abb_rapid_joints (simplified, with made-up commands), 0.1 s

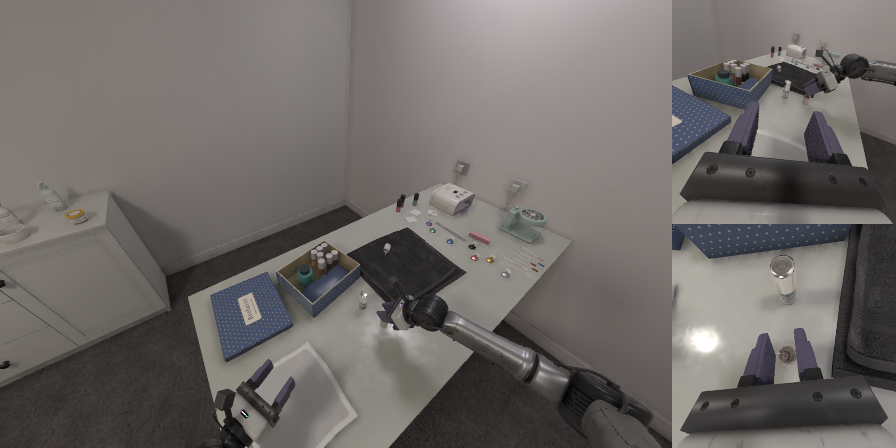R joints -5 52 -7 103 -128 42 -3, 487 -435 68, 68 20 -70, 28 -96 0, 26. L joints 30 25 -60 103 90 -11 129, 473 -66 180, 37 -93 0, -93 -37 0, 56. Torso joints 425. Base. Camera 230 -51 768, 64 -46 -61, -58 -81 0
T_ROB_R: MoveAbsJ [-5.3,52.1,-7.4,102.7,-128.0,41.7,-2.7], v10, fine, tool0;
T_ROB_R: g_MoveTo 26.0;
T_ROB_L: MoveAbsJ [29.7,24.8,-59.7,103.2,89.9,-10.5,128.5], v10, fine, tool0;
T_ROB_L: g_MoveTo 56.0;
Set_torso [424.8];
Set_base [0.0,0.0,0.0];

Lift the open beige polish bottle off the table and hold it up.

T_ROB_R: g_MoveTo 23.0;
